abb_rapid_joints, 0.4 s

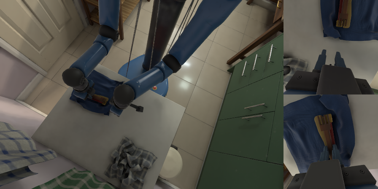R joints -8 15 96 0 -111 -87, 520 -156 818, 1 0 -100, 100 8 1, 13. L joints -21 17 99 5 -106 -68, 526 24 853, 14 -14 -98, -99 1 -14, 29. Torso joints 635. Base. Camera 605 140 1521, -30 -6 -95, -45 89 8
T_ROB_R: MoveAbsJ [-7.7,15.4,96.2,-0.1,-111.0,-87.0], vmax, fine, tool0;
T_ROB_R: g_MoveTo 13.4;
T_ROB_L: MoveAbsJ [-21.2,17.5,99.0,4.5,-106.0,-68.0], vmax, fine, tool0;
T_ROB_L: g_MoveTo 28.8;
Set_torso [634.6];
Set_base [0.0,0.0,0.0];

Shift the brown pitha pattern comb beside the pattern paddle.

T_ROB_R: MoveAbsJ [-7.7,15.5,95.6,-0.1,-110.4,-87.0], vmax, fine, tool0;
T_ROB_R: g_MoveTo 9.8;
Set_base [-0.1,0.0,0.0];
